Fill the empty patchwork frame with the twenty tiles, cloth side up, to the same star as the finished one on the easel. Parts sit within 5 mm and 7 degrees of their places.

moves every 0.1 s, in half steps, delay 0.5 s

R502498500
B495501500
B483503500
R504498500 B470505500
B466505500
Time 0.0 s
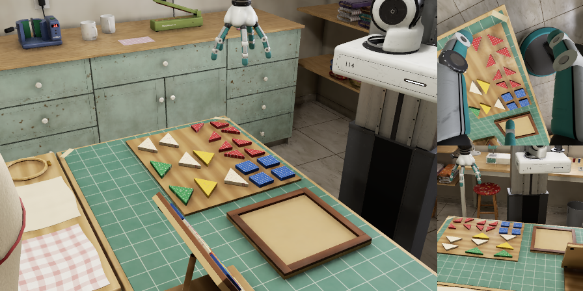C528 R518610617500600500569500427158t500410647i585472647m553573647r447573647l415472647e585482580

B473504500
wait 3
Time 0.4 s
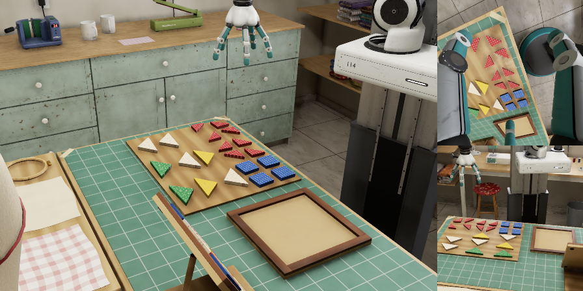C528 R522611620501600500569500427158t500410647i585472647m553573647r447573647l415472647e591482583

hold
hold
hold
hold
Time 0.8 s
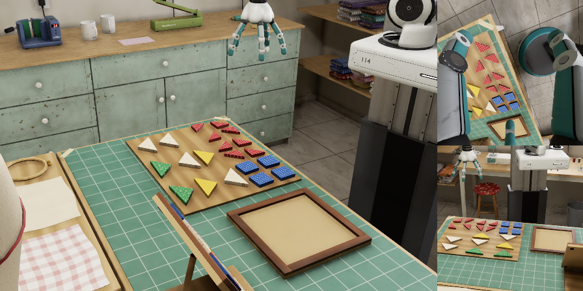C528 R529610625500600500569500427158t500410647i585472647m553573647r447573647l415472647e597482587

hold
R500500498
hold
hold
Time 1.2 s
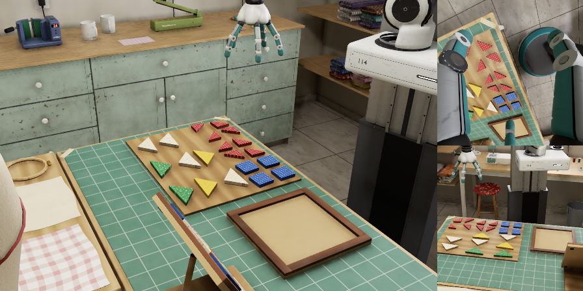C528 R528610624500600500569500427158t500410647i585472647m553573647r447573647l415472647e596482587

R502508500e500510500
R502524500e500526500
R502540498e498540500
R500550498e494546502
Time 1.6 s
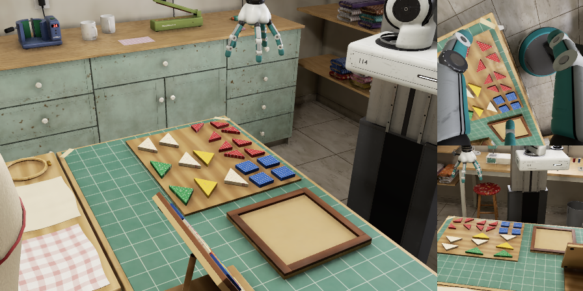C528 R529611624500600500569500427158t500410647i585472647m553573647r447573647l415472647e596482587

R500550500e496546502
R500544500e498544500
R502540500e500542500
R502540498e500540500
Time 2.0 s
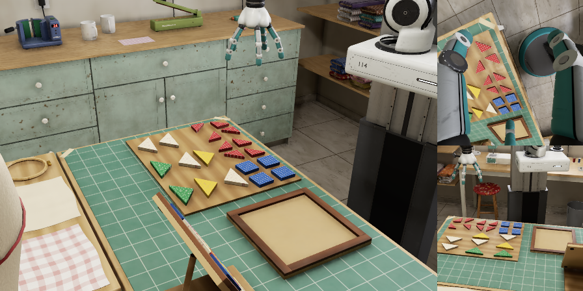C528 R529616624500600500569500427158t500410647i585472647m553573647r447573647l415472647e596486587

R502538498e502540500
R502536498e502540498
R502530500e506538498
R502518500e506530496
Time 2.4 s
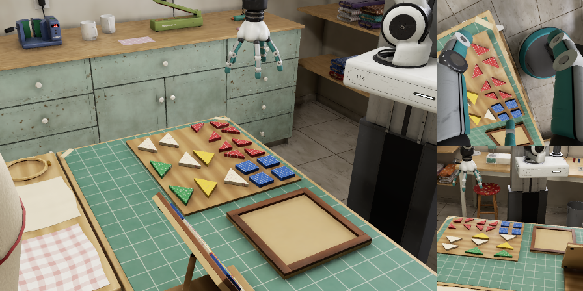C528 R528626624500600500569500427158t500410647i585472647m553573647r447573647l415472647e595496588

R500506500
hold
hold
hold
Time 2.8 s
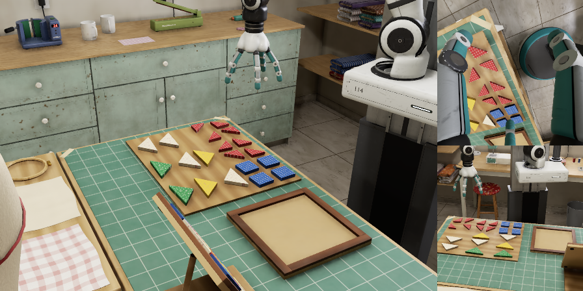C528 R529634624500600500569500427158t500410647i585472647m553573647r447573647l415472647e596504587

hold
Ri502500499l498500499
Ri509497496l491497496
Ri513496493l487496493
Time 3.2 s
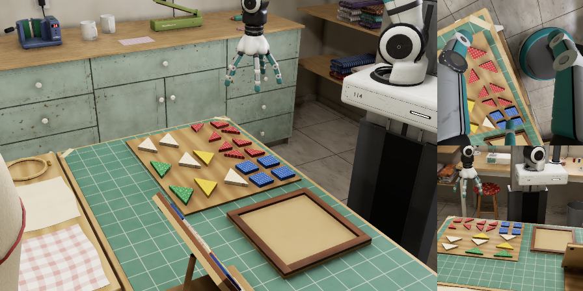C528 R528635624500600500569500427158t500410647i585472647m553573647r447573647l415472647e596506587

Ri516495490l484495490
Ri513496492l487496492
Ri512496491l488496491
Ri509497493l491497493
Ri507497494l492497494
Ri505498496
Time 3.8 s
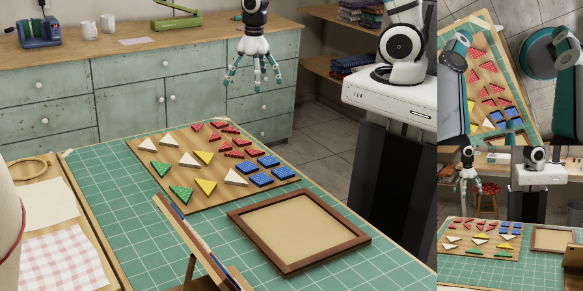C528 R529635624500600500569500427158t500410647i593470643m553573647r447573647l407470643e596506587

R502500494t500503500m498497500r502497500
R504504484t500507500m496494500r504494500
R506510468t500510500m495492500r505492500
R510516448500502500500t500510500m494492500r506492500
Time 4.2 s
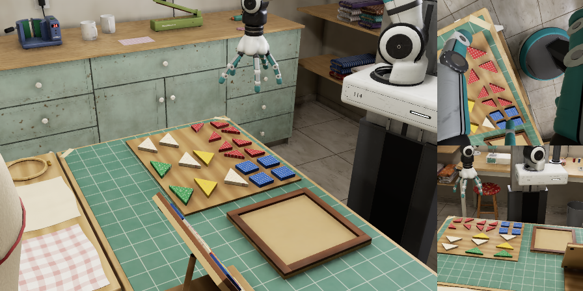C528 R529635624500600500569500427158t500410647i609465632m553573647r447573647l391465632e596506587

R511520432500504500500t500509500m494492500r506492500
R513524426500506500500t500507500m494492500r506492500
R513526424500508500500t500505500m494491500r506491500
R513526424500508500500t500505500m494491500r506491500
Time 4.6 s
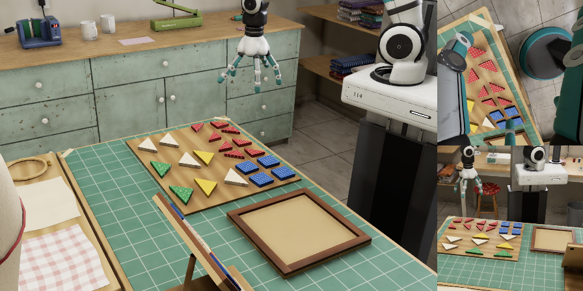C528 R529636622500600500569500427153t500415647i613463629m550568647r450568647l388463630e597506586

R513528424498508500500t500506500m493491500r507491500
R513528424498508500500t500507500m493491500r507491500
R513530424500510500500t500508500m493491500r507491500
R513532424500510502500t500508500m493491500r507491500
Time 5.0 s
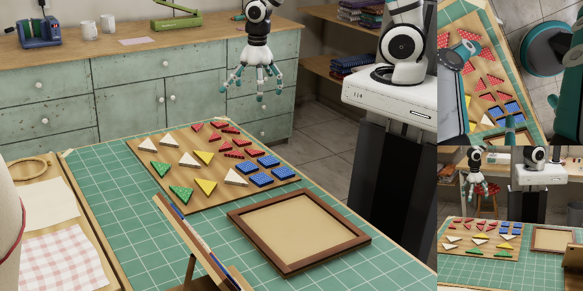C528 R531641608500600500566500425128t500427647i613463629m542558647r458558647l388464630e597505581

R513534426498508502500t500508500m493491500r507491500
R513534426498508500500t500508500m493491500r507491500
R511536428498508500500t500509500m497495500r503495500
R511538430500508500500t500510500m497496500r503496500
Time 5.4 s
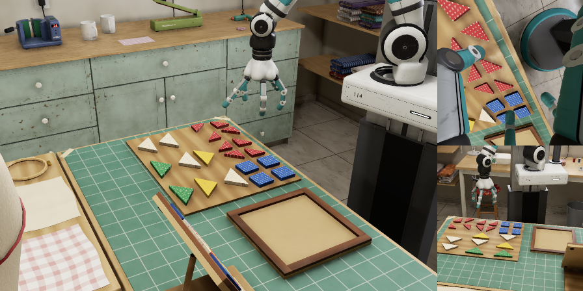C528 R534647591500600500561500421106t500434647i613463629m534547647r466547647l388464630e596505577

R511542434500508500500t500510500
R510544442498508500500t500501499m499498499r501498499
R508540456498508500500t500507498i499501501m496494498r504494498l501500500
R506530474t500502500i500501500m500499500r500499500l499500499
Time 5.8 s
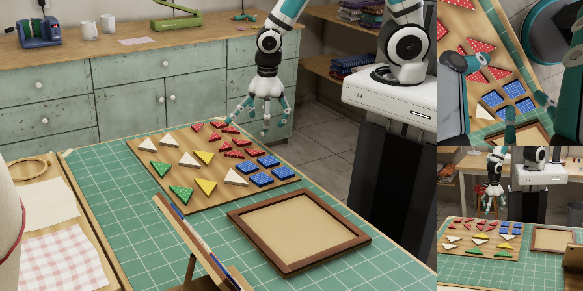C528 R536654575500600500556500417081t500444647i613463629m526537647r474537647l388464630e591507571

R504516488t500504500i500500499
R502506496498502502500t500502500i500500499m499500500r501500500
Rt500502500i501499499m501501500r499501500l496499496
R502498502500500500500
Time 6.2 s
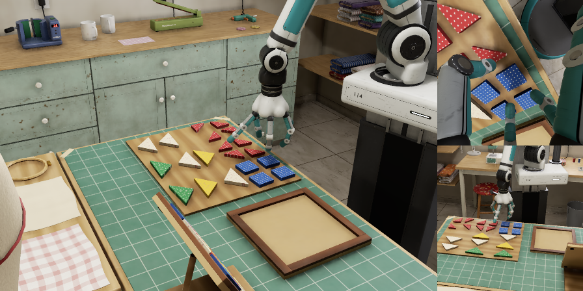C528 R539664562500600500550500414071t500453647i613463629m525534647r475534647l388464630e583511566

Rl497499497
hold
R502508500m500501500r500501500l497499497
R502524502
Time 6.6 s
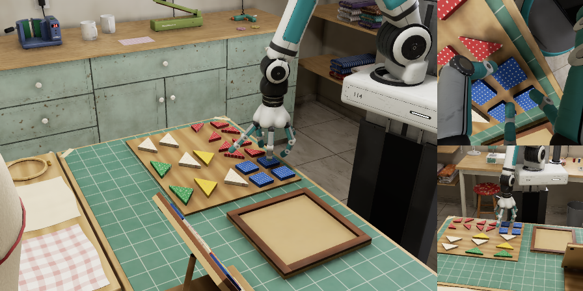C528 R539667559500600500549500413065t500458646i612464629m523532646r476532646l390464631e581512565

R500532502
R500532502
R502524500
R502514500
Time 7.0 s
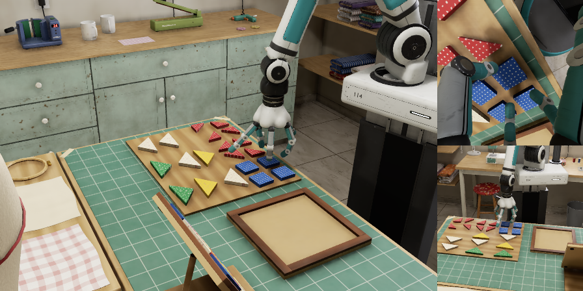C528 R539667559500600500549500413067t500458646i613463629m525533646r475533646l389464631e581512564

R502506500
R500502502
hold
hold
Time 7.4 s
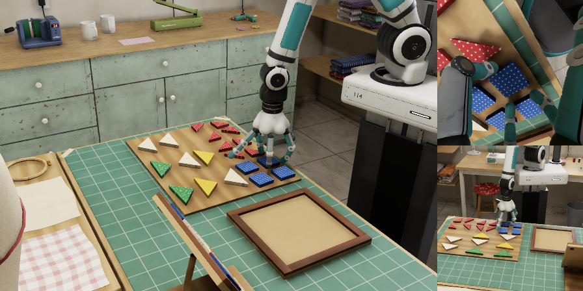C528 R539674559500600500549500413067t500458646i613463629m524534646r476534646l388464630e575516564

hold
hold
hold
R502498502
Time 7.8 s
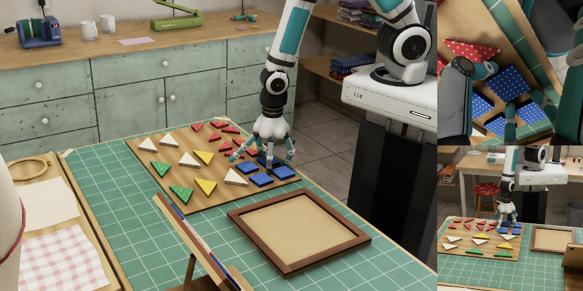C528 R539675559500600500549500413067t500458646i613463629m524534646r476534646l388464630e574517564

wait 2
R502498500
hold
Rt500501500m499499500r501499500l499499499
Rt500504500m497496500r503496500
Rt500504500
Rt500504500m497496500r503496500l499500499
Rt500504500m497496500r503496500
Rt500504500m497496500r503496500
Rt500499500m499499500r503496500
Rt500502499i498501502m499498499r501498499l499500499
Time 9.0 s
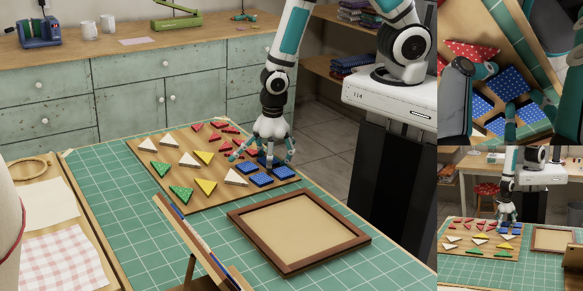C528 R539675559500600500549500413064t500460646i613463629m524533646r476533646l388463630e574517564

R502496502t500503499i495502505l501500501
R502482502t500505499i494502505m499498499l502501502
R504464496i495502505l503501502
R514444472r501498499l503501502
R526434442i496501503m499497499r501497499
R537450410i498500501l505502504
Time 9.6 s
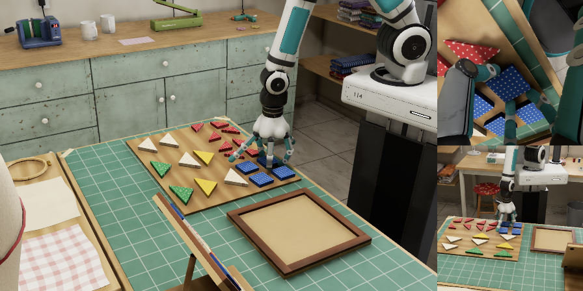C528 R539675559500600500549500413054t500463646i612463629m520528646r480528647l389464631e574517564

R547476390
R551492380i498501501m500497500
R551498378
R551500378498502500500i497501502r500497500
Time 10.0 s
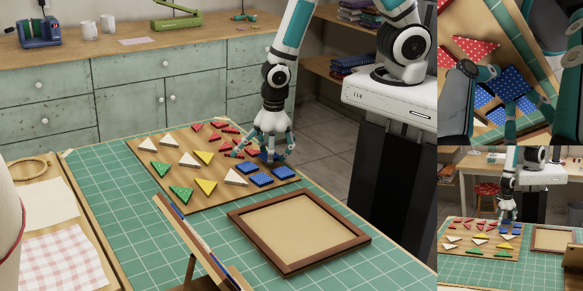C528 R541666555500600500549500413054t500464647i607465635m520528646r480528646l393465634e585510562

R551500378
R551500378
R551500378
R551500378
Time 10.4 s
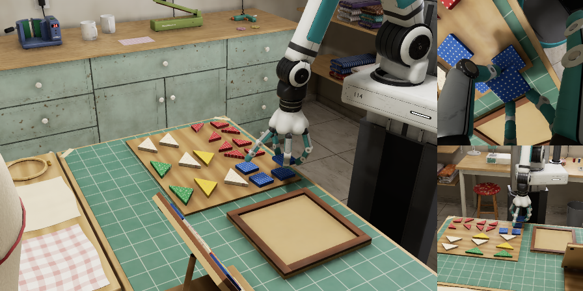C528 R550661531500600501549501413054t500464647i604466637m520528646r480528646l398467638e593508551

R549504380
R547514388
R541526402
R527532432
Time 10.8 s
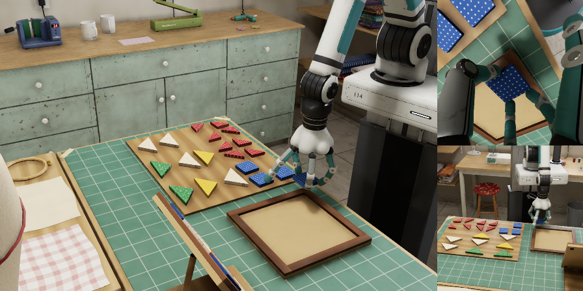C528 R560661508499600501548501412054t500464647i602467638m520528647r480528647l398467638e596510542

R516528462
R506516486
hold
R498498502498500498500
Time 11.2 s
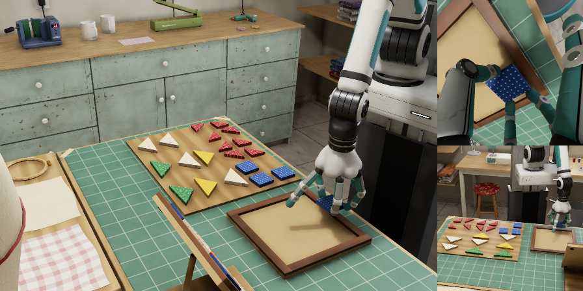C528 R570663483499600501548501412054t500464647i602467638m520528647r480528647l398467638e600514529

R500498502
hold
hold
hold
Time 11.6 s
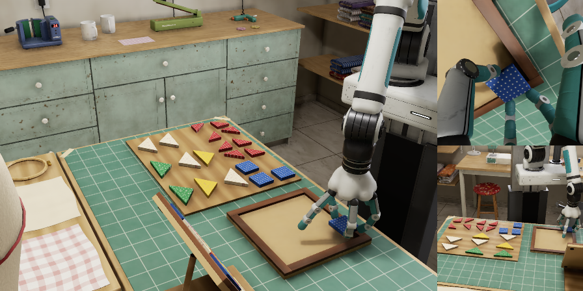C528 R575668472499600501548501412054t500464647i602467638m520528647r480528647l398467638e601519520

R498498504
hold
R498498504
hold
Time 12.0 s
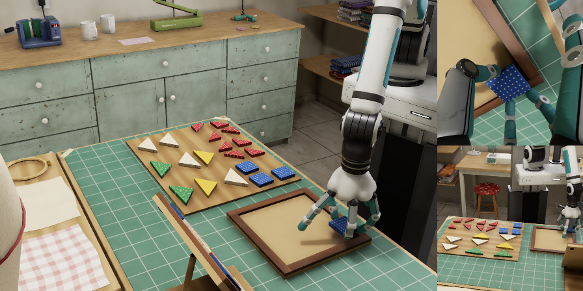C528 R575668472500600500548500412054t500464647i602467638m520528647r480528647l398467638e600519520

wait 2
R502506506490502496500t500503499m500498499
R500516510482502490500i502500499r499498499l499499499
R498520510486500492500t500502499i503499498l498499498
R498518504i503499498m501499500l497499497
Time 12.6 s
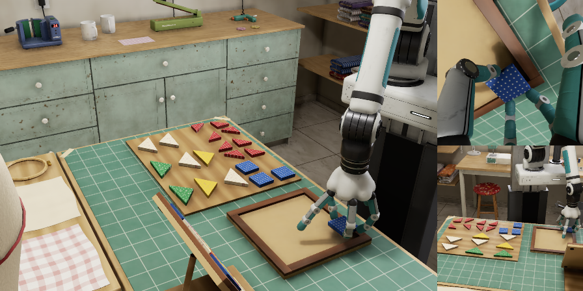C528 R574668472500600500548500412054t500464647i602467638m520528647r480528647l398467638e600519521

R504510500i503499498r500499500l496499497
R506502500i503499498
Ri503499498l497499498
R502500502t500502500
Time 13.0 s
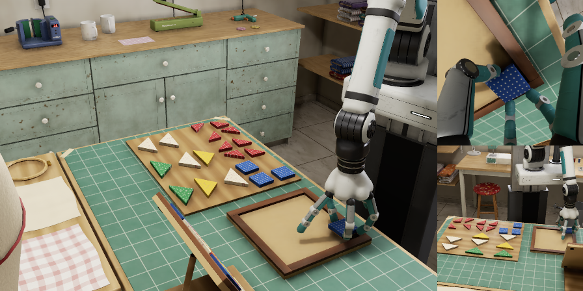C528 R574671473505600492547490412054t500464647i603467637m520528646r480528646l397467637e597520521

Ri501500499m500499500l499499499
Ri502499498
Rl499500499
Rl499500499
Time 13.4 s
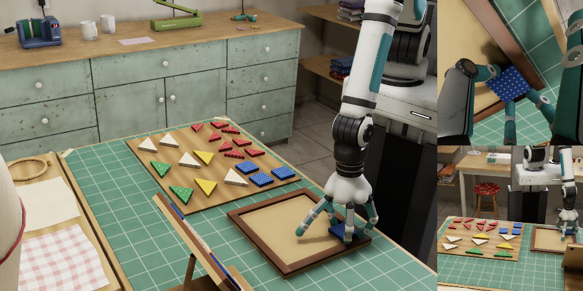C528 R575673473505600491548490413055t500464646i607465634m520528647r480528647l393465634e597521520

Rr500499500
R500496504t500501500i501500500m500499500
Rt500499500i499500501m500501500r500501500l501500501
R500494502m501501500
R500492502t500499500m501501500r499501500
R500478504t500499500i500501500m502502500r498502500
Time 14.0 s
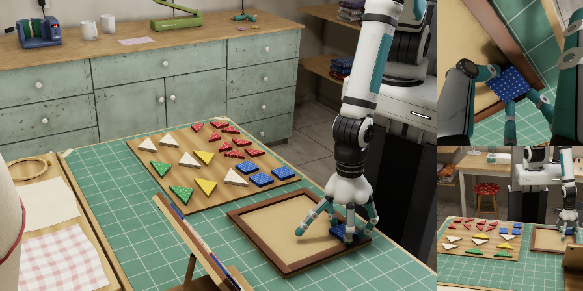C528 R575673473505600491548490413055t500463647i608465634m520528647r480528647l392465633e597521520

R498462512t500495500i503499498m503504500r496504500l497499498
R484448544t500496500i504499496m503504500r497504500l496499497
R469448582500500502500l496499497
R455464614502500502500i504499496
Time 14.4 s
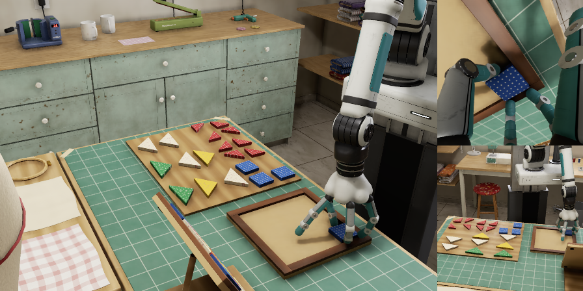C528 R575672473505600491548490413057t500462647i607465634m521529647r479529647l392465633e597521521

R451486628506500502500l499500499
R447496634506498502500i502499498
R447500636506498504500l498499498
R449500638506500504500
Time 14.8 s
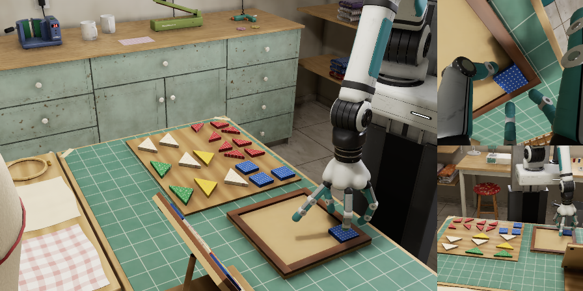C528 R572663481504600491548490413066t500458647i609464632m524533647r476533647l388464630e599513531

R449502636508500504500
R451508630508498504500l499500499
R455516616506498504500
R469522584
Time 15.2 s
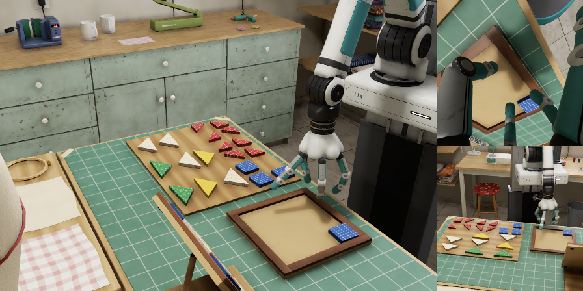C528 R561661509503600494548493413067t500458647i612463629m524534647r476533647l389464631e596509544

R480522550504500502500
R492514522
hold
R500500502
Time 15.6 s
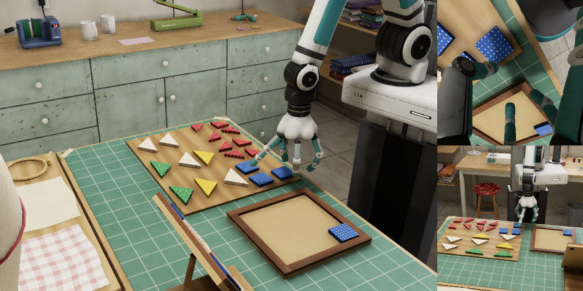C528 R551663536501600498549497413067t500458647i612463629m524534647r476533647l387463629e591508555

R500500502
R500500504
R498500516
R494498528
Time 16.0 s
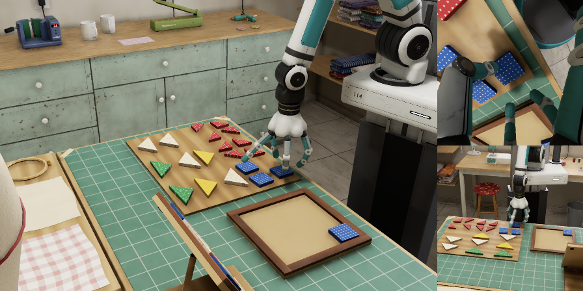C528 R548666543500600499549499413067t500458647i612463629m524534647r476533647l387463629e587510557

R490498536
R490500534
R496500522502500500500
hold
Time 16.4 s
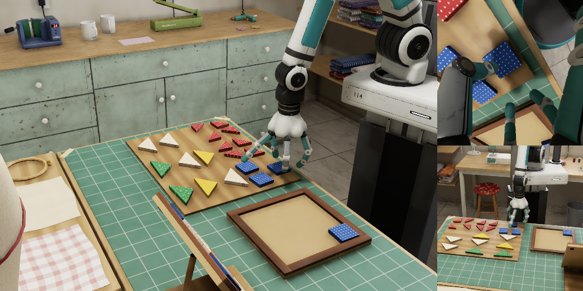C528 R548666544500600499549499413067t500458647i612463629m524534647r476533647l387463629e586510557

hold
R500498500
R500502500
R500518500
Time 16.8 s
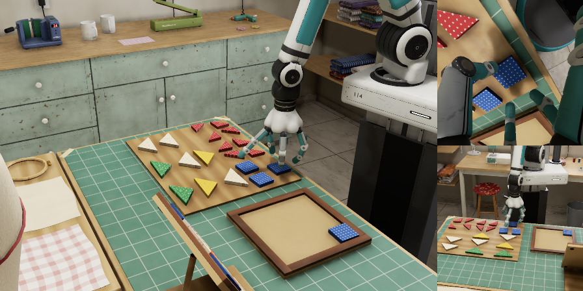C528 R546666550500600500549500413067t500458647i612463629m524534647r476533647l387463629e585510560

R502534500
R500536500
R500528502
R500518502
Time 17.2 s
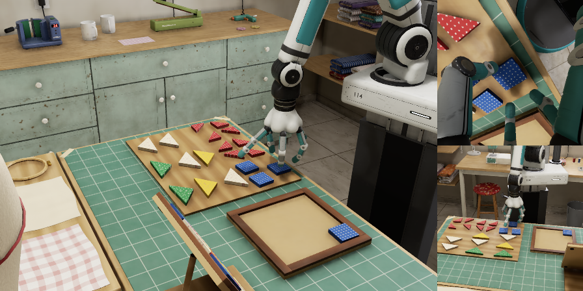C528 R546666550500600500549500413067t500458647i612463629m524534647r476533647l387463629e585510560

R502510502
R500504500
hold
hold
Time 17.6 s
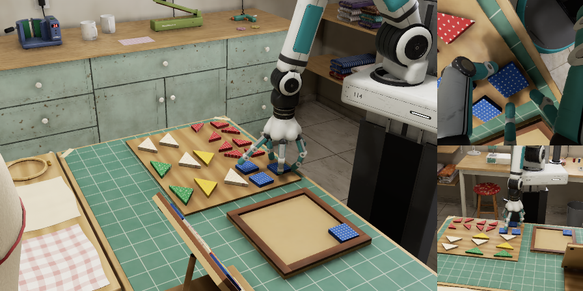C528 R546673550500600500549500413067t500458647i612463629m524534647r476533647l387463629e578515558

hold
hold
hold
R504500500
